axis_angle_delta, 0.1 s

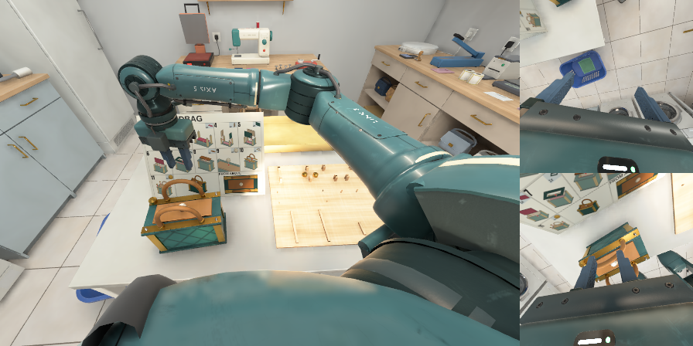R 509 -32 245, 1 0 -100, -62 -79 0, 36. L 475 377 426, 0 0 -100, -61 79 -1, 110. Base. Head -29 46. Camera 100 -39 576, 61 -34 -72, -49 -87 0

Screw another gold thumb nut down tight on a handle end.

right position: -0.8 -6.3 -0.1; rotation: -0.02 0.03 1.00 13.8
left position: 0.0 0.0 0.0
head: 0.1 0.0
